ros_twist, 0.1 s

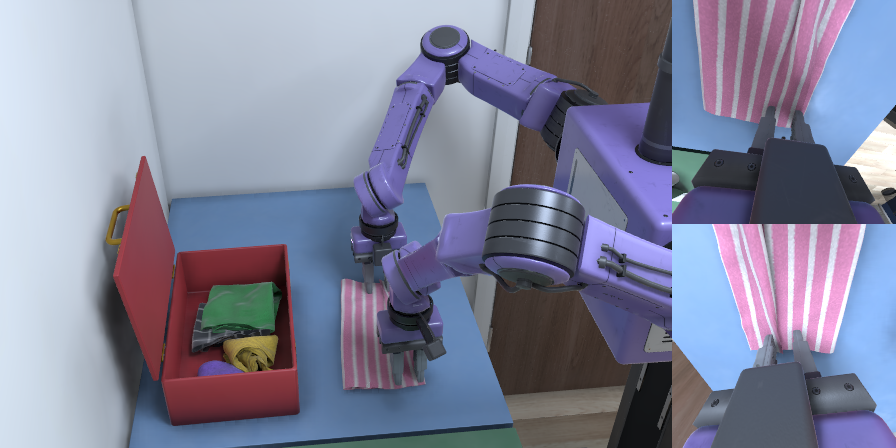R 418 -197 16, -1 -1 -100, 100 7 -1, 27. L 397 32 15, -2 0 -100, -100 -7 2, 26. Base. Camera 560 856 890, -5 -82 -57, -100 7 -2

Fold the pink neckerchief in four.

right_twist: {linear: {x: -0.024, y: -0.002, z: -0.003}, angular: {x: 0.00, y: 0.00, z: 0.00}}
right_gripper: {position: 0.031}
left_twist: {linear: {x: -0.020, y: -0.002, z: 0.001}, angular: {x: 0.00, y: 0.00, z: 0.00}}
left_gripper: {position: 0.029}
cmd_vel: {linear: {x: 0.000, y: 0.000}, angular: {z: 0.00}}
